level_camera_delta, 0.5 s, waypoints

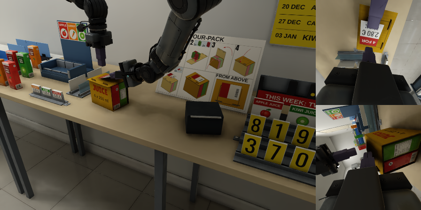R -173 323 873, -75 30 59, 23 96 -18, 0. L -228 285 917, 0 100 0, -62 0 -79, 0. Base. Camera 458, 0 46 89, 100 -1 0

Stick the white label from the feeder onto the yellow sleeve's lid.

R500504498500500500499 L504537498499500500500 B500500500
